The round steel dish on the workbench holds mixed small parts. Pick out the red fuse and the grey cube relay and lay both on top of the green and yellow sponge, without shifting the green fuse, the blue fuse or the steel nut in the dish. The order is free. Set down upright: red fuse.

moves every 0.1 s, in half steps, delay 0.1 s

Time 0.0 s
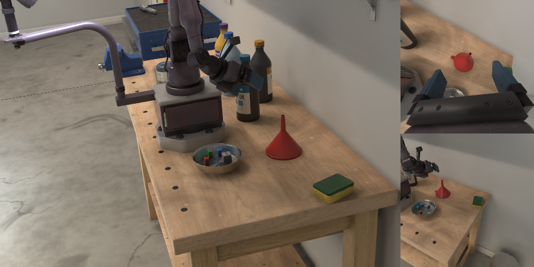C526 R523640614572563529561462431094e479546640

hold
R495508499501502502500
R488520495503508505482
R475536489508514509500
R460552484513520514464
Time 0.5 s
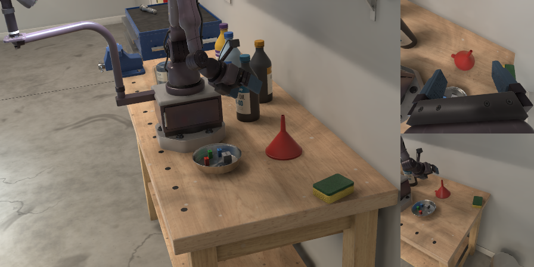C526 R522643614572564528560464428082e479546639

R449564481513526518500
R447566480513528518483
R448568479514528520500
R450570478514526520493
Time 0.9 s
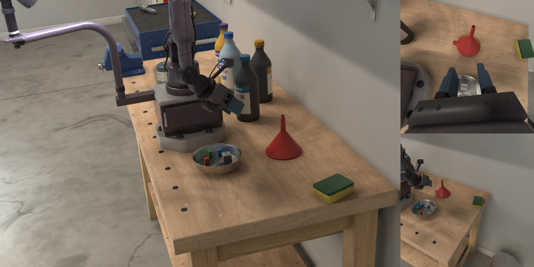C526 R511656610568570521548479415040e479551627

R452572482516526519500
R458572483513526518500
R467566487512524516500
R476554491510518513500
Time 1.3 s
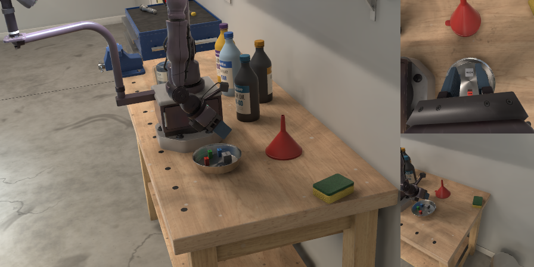C526 R502672606562577516533494406033e478559613

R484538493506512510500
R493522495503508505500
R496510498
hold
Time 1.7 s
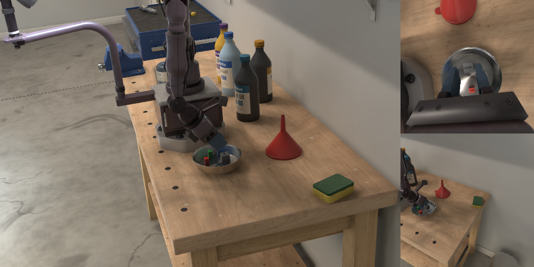C526 R499679604559580515524500403033e478566606

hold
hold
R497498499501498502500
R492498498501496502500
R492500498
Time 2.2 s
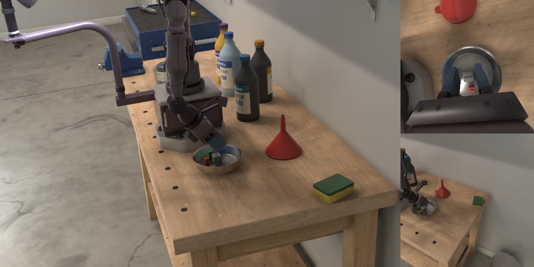C526 R498679604558580515525500403033e478566606

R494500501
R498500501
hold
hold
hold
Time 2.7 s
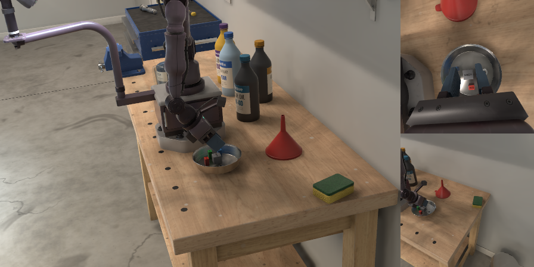C526 R497679604558580516526500403033e478566606

R487500498
R473498493498502501494
R458496487498504501500
R448494486500504500500
R451498487500504500500
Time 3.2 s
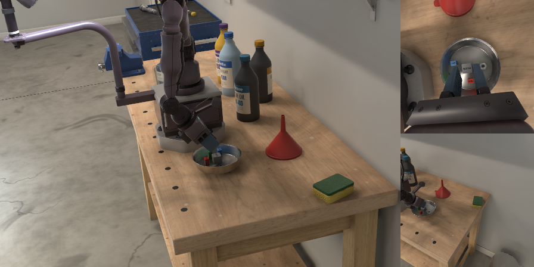C526 R492678603558580515525500403027e475566606

R463504489500504500500
R478506494
R489504497
hold
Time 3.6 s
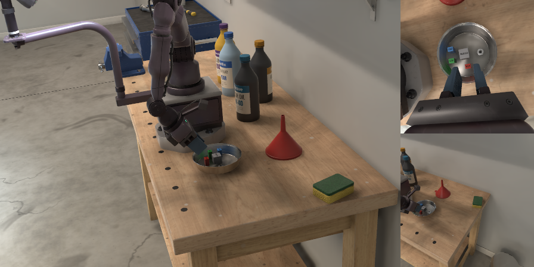C526 R484679601558580513522500403027e471567605

hold
hold
R508512502
R514524504500502500500
R516532504
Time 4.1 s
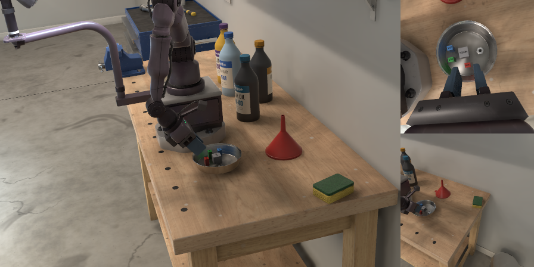C526 R484680600558580513522500403027e471568604

R516534504
R515530503
R513524502
R508516502499500498500
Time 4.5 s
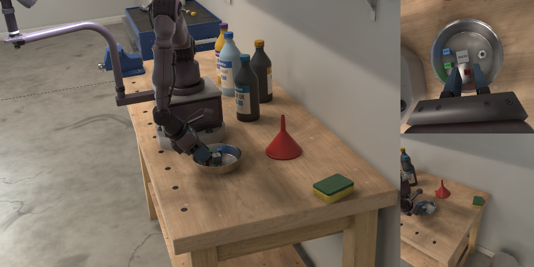C526 R487687601558580513521500402027e471573599

R504508500
R502504499
hold
hold
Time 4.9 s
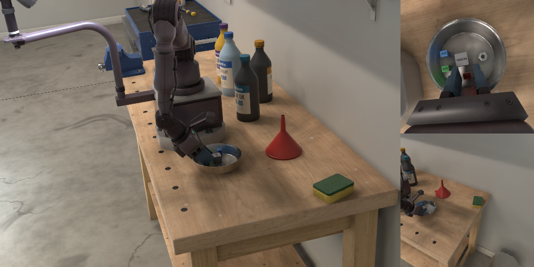C526 R489689602559580513521499402027e470576598

R500500500500500500473
hold
hold
hold
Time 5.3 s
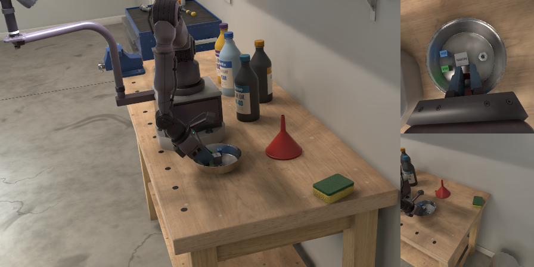C526 R489689602559580512522499402014e470576598

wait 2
R500488500
R502474499
R512458493
R528448484500504500500
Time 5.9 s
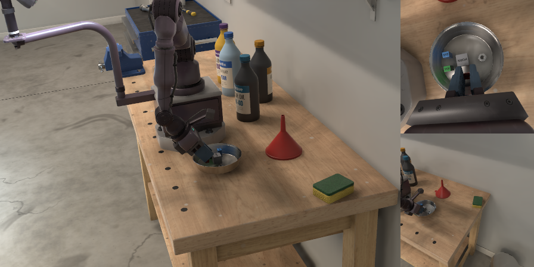C526 R489685601559580512521499402014e471573600

R554454469502512499500e542460536
R577466453502520499500
R588478444500528500500
R588484444500532500500
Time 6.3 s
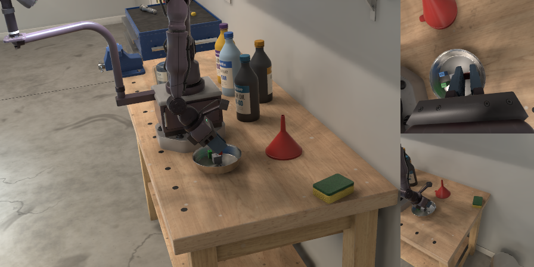C526 R502677593560580507511500401014e479565607

R586488445499536498500
R583492447499536498500
R578496447498536501500
R576498448498538501500
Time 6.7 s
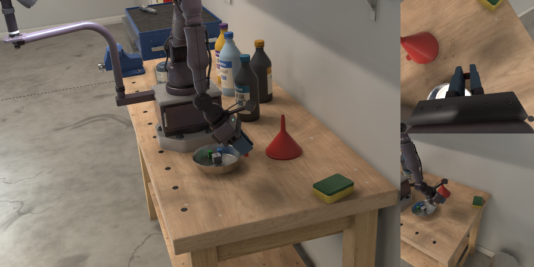C526 R520674582560580491485500401014e486564609

R575498449500538500500
R573498450500538500500
R573500450500536500500
R575502449500536500500
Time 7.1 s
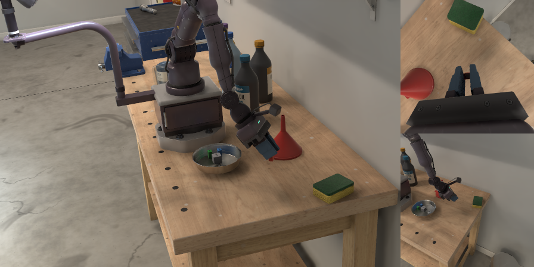C526 R536674571555580475459500409014e494566610

R580502446500536500500
R583504444498536501500
R583506444498532501500
R581510448498528501500
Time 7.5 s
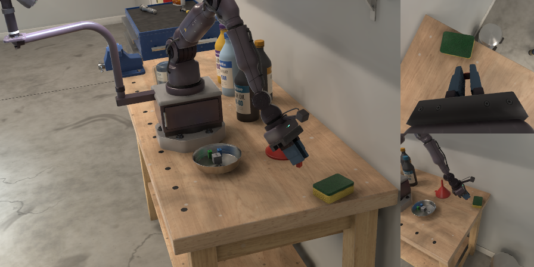C526 R554675560546580462436500423014e506571611

R567514456500520500500
R552518465499512498500
R531518477
R516514488
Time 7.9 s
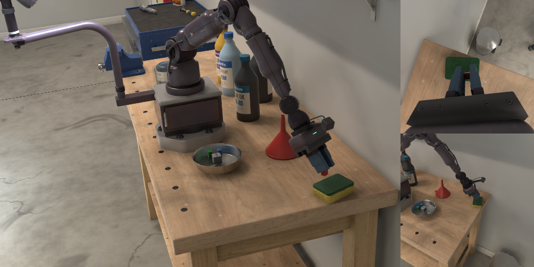C526 R567678552541580456427500432014e515580610

hold
hold
R499502498
hold
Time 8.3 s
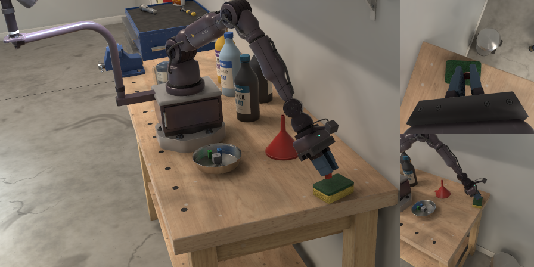C526 R569679551541580456427500432014e517583609

hold
R498508501
R498514501
R501520502499500503500
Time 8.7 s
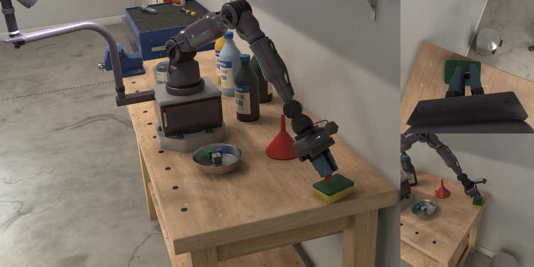C526 R568680551541580456427500432014e517584609

R502518499
R500518500
R498514501
R500508500
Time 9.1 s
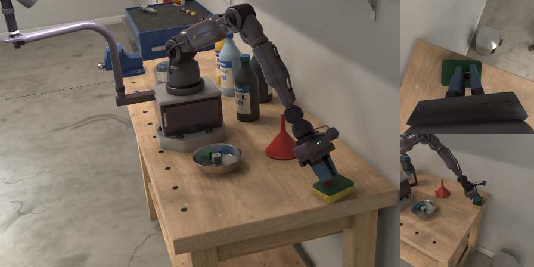C526 R568684551540580456427499432014e519586609

R500506500500500500512
hold
hold
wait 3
R496482505
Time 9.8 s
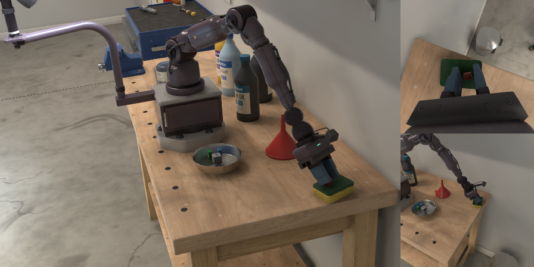C526 R568685551540580456427499432026e520587609

R488464512
R465454527503502501500
R440458544506506503500
R424472556510510506500
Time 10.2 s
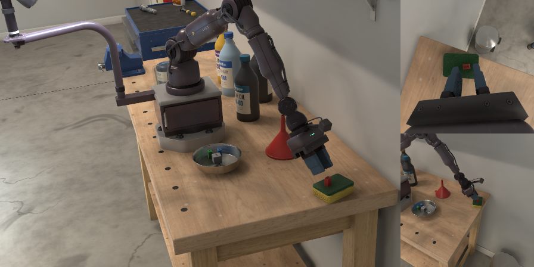C526 R563678555539581456426499433026e518580612

R414490562514514508500
R410500564517518509500
R408504565519520509506
R408506568523520512500
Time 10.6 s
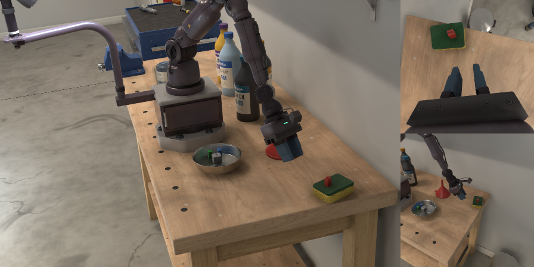C526 R545675568530587461419502441026e512569619

R408506568523522512510
R408504568523522512500
R407504566524522514500
R408504565523522512500
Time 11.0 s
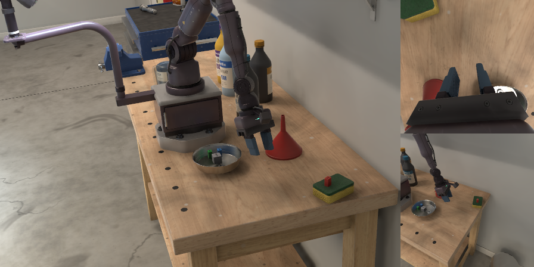C526 R525676582518594472411503455037e504561621

R409504567522522510500
R409506567520520511500
R413510565518516510500
R427516554514512508500
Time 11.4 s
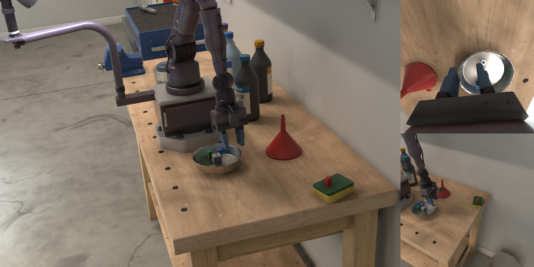C526 R506677596506599485405502469037e493557621

R445518541510508506500
R467518524506506503500
R485516511
R497510502
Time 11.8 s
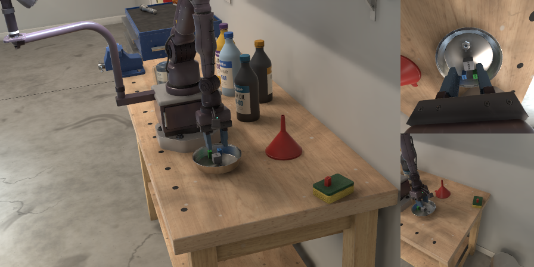C526 R495681604503600492403501475037e492557620

hold
hold
R500500500
R500502500
R500514500
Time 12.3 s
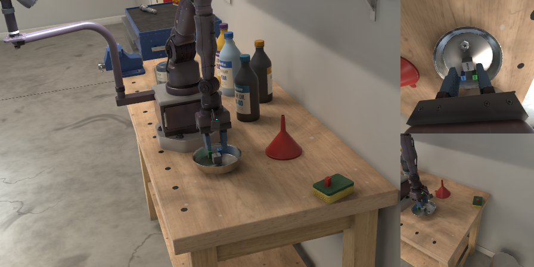C526 R495681604503600492403500475037e493558619

R499526498
R499532498
R500534500
R500532500
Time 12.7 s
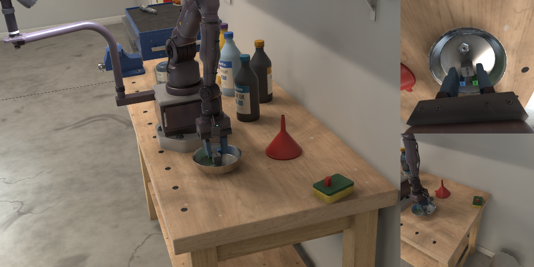C526 R495687604503600492403500475037e498563615

R500526500499498503500
R499516498
R500510500500500500500
hold
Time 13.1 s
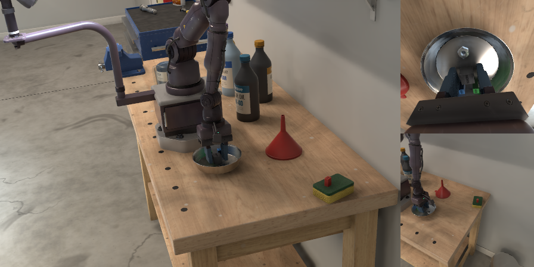C526 R495692604502600491403499474037e505569612

hold
hold
R500500500500500500463
hold
hold
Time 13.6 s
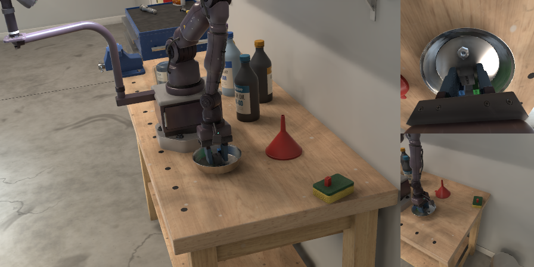C526 R495692604502600491403500475027e505569612

hold
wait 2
R500488500
R503472498
R517456493
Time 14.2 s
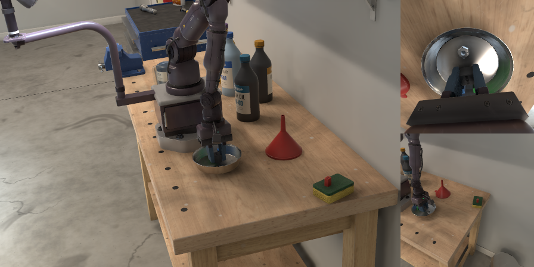C526 R495690604502600491403500475024e504568612

R531446482500498500500
R556450465500496500500
R579460454500494500500
R593472448500490500500
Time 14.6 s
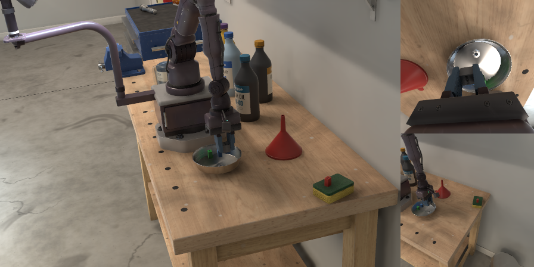C526 R504680599502600491404499473024e494559618

R593480446499488498500
R593486446501488497500
R596490446500488500500e505534460
R596492446500486500500e513540458
